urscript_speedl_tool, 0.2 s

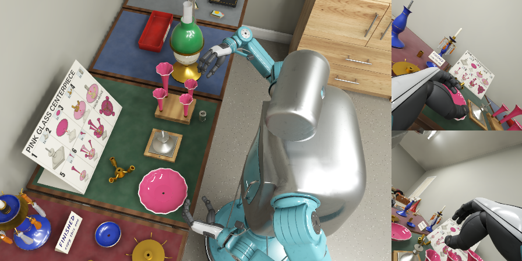R 75 1050 917, -52 59 -61, -51 -79 -33, 40, tips 15 19 124, 24 74 125, 6 74 125. L 44 1163 441, -23 13 97, 97 -8 24, 40, tips 15 -19 124, 24 -75 125, 7 -74 125. Base. Camera 1308, 3 85 53, 100 -4 0

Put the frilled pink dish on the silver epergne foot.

speedl(in_tool([-0.013, -0.072, 0.054, 0.00, 0.00, 0.00]), a=5) # right
rq_move(148) # right
set_thumb([0.000, 0.000, 0.000]) # right
set_index([0.000, 0.000, 0.000]) # right
set_middle([0.000, 0.000, 0.000]) # right
speedl(in_tool([-0.092, -0.007, 0.012, 0.00, 0.00, 0.00]), a=5) # left
rq_move(147) # left
set_thumb([0.000, 0.000, 0.000]) # left
set_index([0.000, 0.000, 0.000]) # left
set_middle([0.000, 0.000, 0.000]) # left
set_base([0.000, 0.000, 0.00])
